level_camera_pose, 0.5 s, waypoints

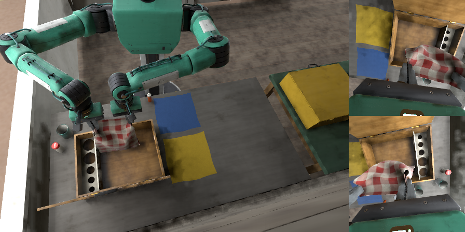R -284 767 338, 4 99 -12, -97 1 -25, 4. L -142 769 372, 4 99 -12, -97 1 -25, 2. Base. Camera 1092, 5 89 46, 100 -6 0
R429692334504599488403501475004 L464692343504599488403501475002 B500500500

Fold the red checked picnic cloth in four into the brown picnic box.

R434710316504599487403500475004 L469710325504599488403501475003
